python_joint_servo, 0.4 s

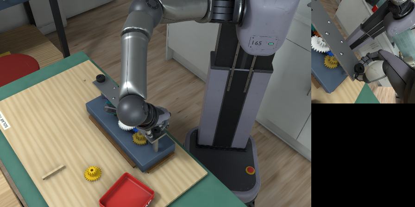R joints 118 51 41 68 -40 -102 -141, 449 -316 1012, 0 0 -100, -83 56 0, 27, tips 13 20 105, 20 59 106, 5 59 105, -8 35 47. Torso joints 815. Base. Camera 1004 -264 1730, -67 -6 -74, -10 99 1
arm.servo_j([2.061, 0.882, 0.718, 1.190, -0.692, -1.785, -2.461])
arm.gripper.move(0.027)
arm.move_thumb(0.013, 0.020, 0.105)
arm.move_index(0.020, 0.059, 0.106)
arm.move_middle(0.005, 0.059, 0.105)
arm.move_ring(-0.008, 0.035, 0.047)
torso.move(0.815)
base.move(0.000, 0.000, 0.000)

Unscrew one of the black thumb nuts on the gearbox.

arm.servo_j([2.240, 1.121, 0.623, 1.383, -0.587, -1.428, -1.814])
arm.gripper.move(0.037)
arm.move_thumb(0.013, 0.014, 0.105)
arm.move_index(0.020, 0.063, 0.106)
arm.move_middle(0.005, 0.064, 0.105)
arm.move_ring(-0.008, 0.034, 0.052)
